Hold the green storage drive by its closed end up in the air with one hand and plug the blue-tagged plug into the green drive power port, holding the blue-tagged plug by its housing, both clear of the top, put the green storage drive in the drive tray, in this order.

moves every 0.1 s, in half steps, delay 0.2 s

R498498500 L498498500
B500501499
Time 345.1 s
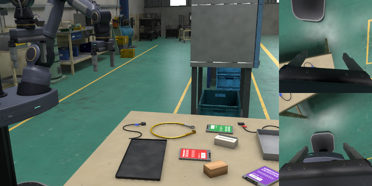C516 R399548526500600500445500416110e322473522 L457567597500600500555500584110e403476644

B500505496
B500510493
B500515489
B501520485
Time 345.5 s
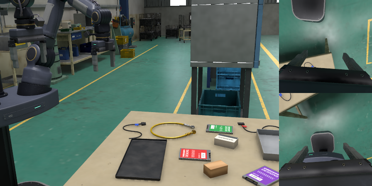C516 R399548526500600500444500417110e322473523 L458567597500600500556500583110e404476645

R498500502 B501525482
B501530478
B501534475
B501540471
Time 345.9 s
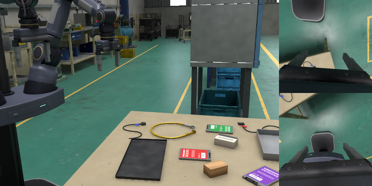C516 R401548531500600500441500420110e324473530 L463567599500600500560500580110e411476648

B502544468
B502548465
B502551463
B503556460
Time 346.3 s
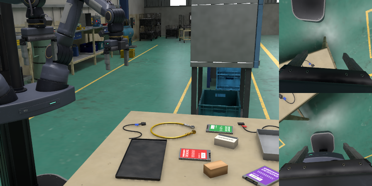C516 R406548541500600500433500426110e330473549 L475567602500600500568500574110e429476657

B503558458
B503561455
B504563453
B504567450
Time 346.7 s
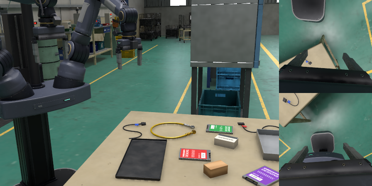C516 R414548552500600500424500435110e340473570 L491567604500600500576500565110e452476664

B504569450
B504572448
B505574446
B505574446
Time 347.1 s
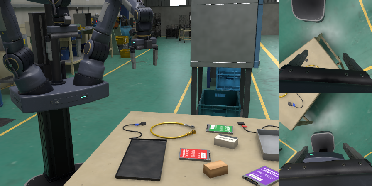C516 R424548562500600500416500446110e350473586 L506567603500600500584500554110e472476668

B505576445
B504576444
B505576444
B505575445
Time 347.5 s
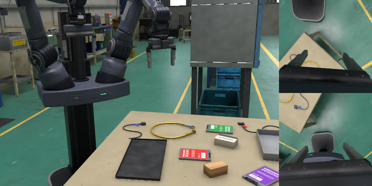C516 R439548574500600500407500462110e374473614 L528567600500600500593500537110e510476669

B505575445
B504572447
B504572447
B504571448
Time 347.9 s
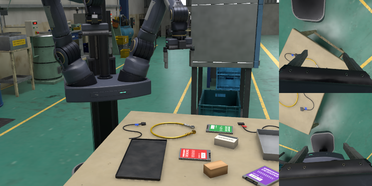C516 R455548582500600500402500478110e397473632 L547567593500600500598500522110e540476664

B504569450
B504568450
B504564453
B503562454
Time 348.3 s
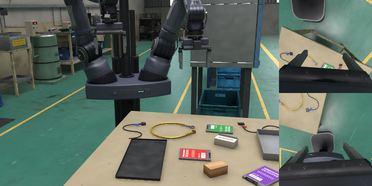C516 R469548587500600500400500492110e415473643 L561567585500600500600500508110e561476658

B503559457
B503554461
B503552462
B502548465
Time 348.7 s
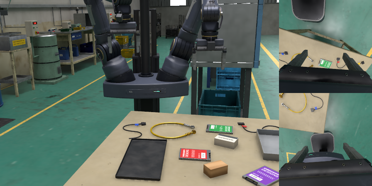C516 R484548590500600500400500506110e443473654 L575567574500600500600500493110e589476645

B502544468
B501539472
B501535475
B501531477
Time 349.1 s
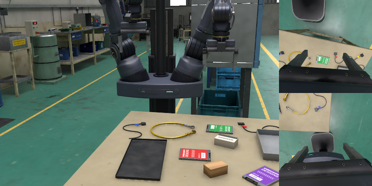C516 R495548590500600500401500516110e460473659 L584567566500600500599500484110e604476635

B501525481
B501520485
B500515489
B500510493
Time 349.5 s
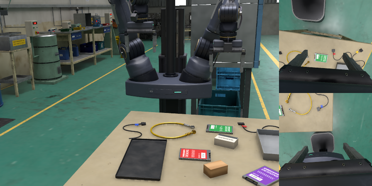C516 R500548590500600500402500521110e468473660 L588567561500600500598500478110e611476629

B500505497
hold
hold
R498500502500500500497
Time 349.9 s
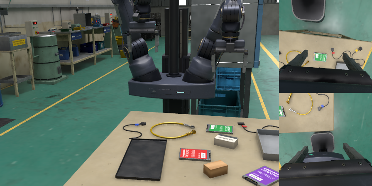C516 R502548590500600500403500523110e472473661 L589567560500600500597500477110e615476627

R499506496500506500500 L500502498500496502500
R498516488500512498500 L499506494501490504500
R496528476499520496500 L500510488503482508500
R493540469501528494480 L499514482504476511496
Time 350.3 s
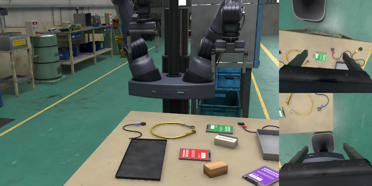C516 R502549589500600500403500526110e473473660 L589567559499600501598501479110e615476626

R492548463501534494500 L498520476504470513500
R493552459501536494488 L498522476506468513494
R493552459501536494500 L498522476508468513500
R491554459501538494491 L498520474509468515500
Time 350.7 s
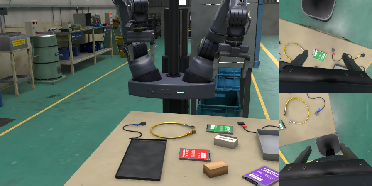C516 R501559581505600501413504549081e476474651 L589572554489599504599511501104e614478620

R491554457501536494500 L498520476509468515500
R493554457503536493491 L498520476510468512496
R493554457503538493500 L498522474512468512500
R491552457503538493491 L498522474513468514500
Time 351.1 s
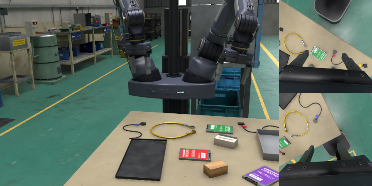C516 R499570572509600501427506568065e478476642 L588576549479598506596519523100e614481614

R491552459503536493500 L498520476512468512500
R493552461503536493493 L498518476514470512496
R491556459505536493500 L498520476514470512500
R491558459505536493495 L498520476514470512500
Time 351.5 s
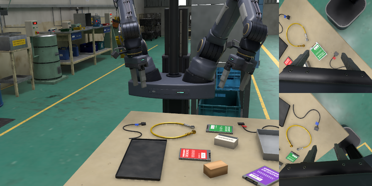C516 R497583562515599501453507588047e481483627 L588581542467594510584524549096e614487604

R493564461505536495500 L498520476516470511500
R494566465505536495500 L498520476518472511497
R495570468507534493500 L498520474518470511500
R493568473505530493500 L496522474518470511500
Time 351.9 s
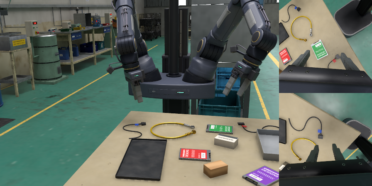C516 R496597553519598501478503598042e482492615 L588586537456589514568523569093e615493596

R495554481503524495500 L498526476520472511500
R496536489502516498500 L498530476520472511497
R499516496 L498538476520474511500
R500504500500502500500 L498550476522474508500
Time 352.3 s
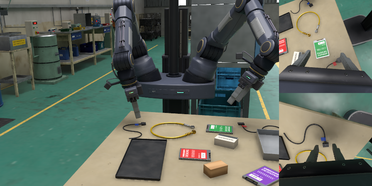C516 R495609548523597501495500600042e482499608 L587591532448584516552517584090e616499590

L498558478522476508500
L499560480519478507500
L498548486515484506500
L498532490509490505500
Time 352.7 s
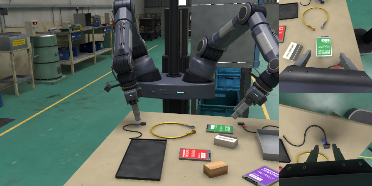C516 R495610547523597501497500600042e482501607 L587602526439577519535505594090e617511581

R498498502 L497514496
L498502502500498500500
hold
hold
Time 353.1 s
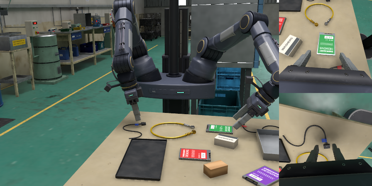C516 R495610547523597501497500600042e482501607 L587609524436574519529500596090e618519576

hold
hold
R498498502
R499496504 L498496502
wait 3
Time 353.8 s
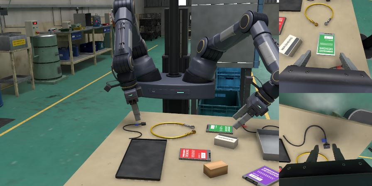C516 R495610548523597501497500600042e482501607 L587609524436574519528500596090e618519577

R509508505500498500500 L487506506
R517518507500494500500 L477514510
R517528507 L476526512
R509530505 L481532509
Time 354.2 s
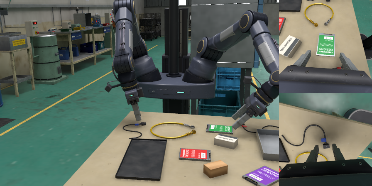C516 R496611548523597501496500600042e482501607 L585610525436574519528500596090e617519577

R505526503500498500500 L489526506
R503516504 L496516503
R500506502
hold
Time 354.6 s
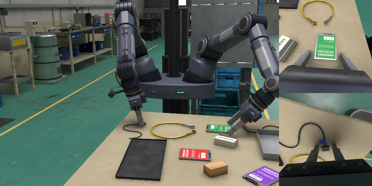C516 R498617549522597502494500600042e483504604 L582616526436574519528500596090e616521575

hold
R498500502500500500460 L498500502500500500460
R498498502500500500460 L498500502500500500460
R498498502500500500460 L498498502500500500460
hold
R500498502500500500472
